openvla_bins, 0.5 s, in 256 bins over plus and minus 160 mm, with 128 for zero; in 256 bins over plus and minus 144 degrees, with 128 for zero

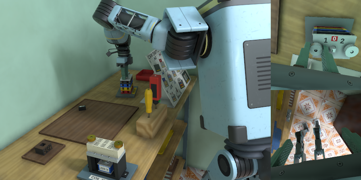R 508 -231 1167, 4 92 40, 98 -11 15, 110. L -58 -75 1335, 3 93 38, 33 -37 87, 26. Base. Camera 572, -4 -92 -39

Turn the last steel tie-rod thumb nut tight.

128 128 128 128 128 128 255 129 128 128 130 174 146 52 128 128 128
